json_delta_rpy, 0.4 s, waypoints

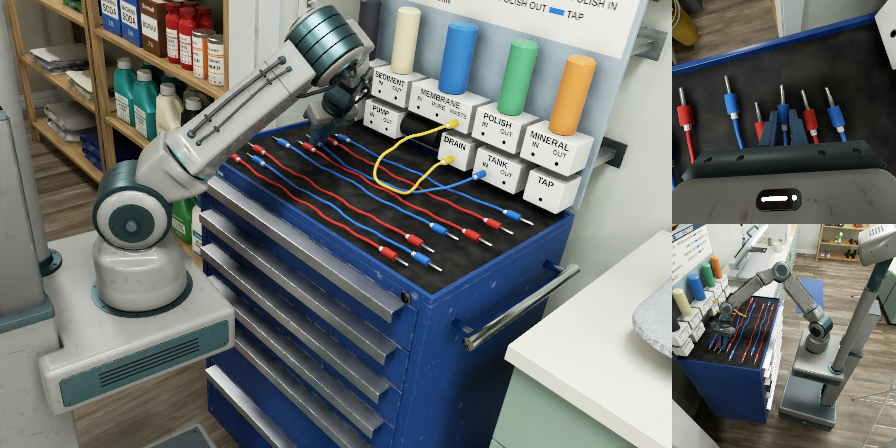R 581 243 15, 3 50 -86, 100 -5 1, 14. Base. Camera -207 -839 588, 54 67 -51, 81 -58 8

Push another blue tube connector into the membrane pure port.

{"arm": {"position": {"x": 0.9, "y": -2.0, "z": 13.7}, "rotation": {"roll": 0.0, "pitch": 0.0, "yaw": -1.2}, "grip": 0.00}}
